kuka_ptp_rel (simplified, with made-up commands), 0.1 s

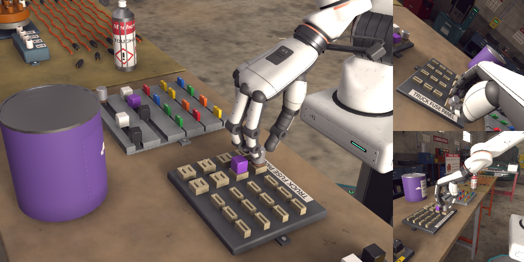R joints -24 -12 136 -55 27 57, 519 155 55, 11 -1 -99, 99 -1 11, 21, tips 21 46 176, 34 87 178, 9 89 178, -14 61 79, -31 59 72. Torso joints 372. Base. Camera 1001 734 532, -43 -74 -52, -87 50 2

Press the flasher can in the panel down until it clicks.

PTP_REL {A1 0.35, A2 0.03, A3 -1.18, A4 2.86, A5 1.03, A6 -3.72}
GRIP(23.0)
SET_index({index_x 0.1, index_y 1.2, index_z 0.0})
SET_ring({ring_x 0.1, ring_y -1.2, ring_z 2.7})
SET_little({little_x -0.3, little_y -1.0, little_z 2.5})
